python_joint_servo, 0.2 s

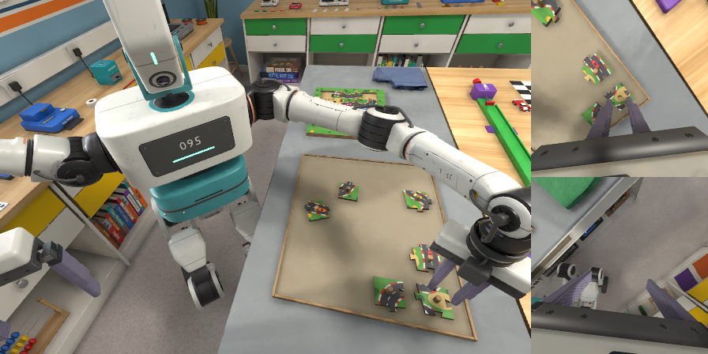R joints -7 126 28 116 130 -89 36, 341 -319 195, 0 0 -100, 0 -100 0, 128. L joints 90 32 -72 47 -103 103 122, 612 338 68, 0 0 -100, 95 32 0, 32. Torso joints 194. Base. Camera 654 -36 628, -65 27 -71, 45 89 -8
right.servo_j([-0.123, 2.207, 0.481, 2.016, 2.271, -1.552, 0.637])
right.gripper.move(0.128)
left.servo_j([1.567, 0.553, -1.254, 0.817, -1.793, 1.800, 2.131])
left.gripper.move(0.032)
torso.move(0.194)
base.move(0.000, 0.000, 0.000)

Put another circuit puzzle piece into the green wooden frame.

left.servo_j([1.523, 0.568, -1.258, 0.841, -1.796, 1.759, 2.141])
